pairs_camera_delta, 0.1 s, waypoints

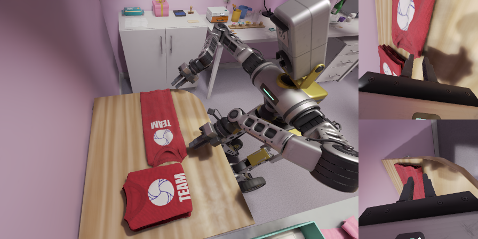R -20 -192 921, -73 54 43, 65 35 67, 22. L 62 108 688, -72 54 43, 66 35 67, 22. Base. Camera 1455, 5 -62 -78

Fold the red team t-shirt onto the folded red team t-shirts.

R: position x=+6 y=-11 z=-12 rotation rx=+0.5 ry=+1.5 rz=-1.2 | L: position x=+5 y=-11 z=-12 rotation rx=+0.5 ry=+1.5 rz=-1.2 | base forward=-1 left=+0 turn_left=+0.0
